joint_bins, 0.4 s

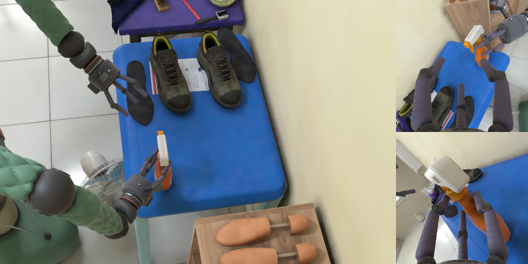R joints 50 46 37 74 95 74 12, 559 -351 848, 85 52 -5, 51 -85 -10, 51. L joints -20 33 44 82 126 30 10, 557 -205 963, 41 -78 -47, -89 -46 0, 76. Torso joints 259. Camera 255 -935 2207, 29 39 -87, 86 -50 6

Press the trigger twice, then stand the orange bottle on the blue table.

128 128 128 128 128 128 128 190 128 128 128 128 128 128 128 191 128
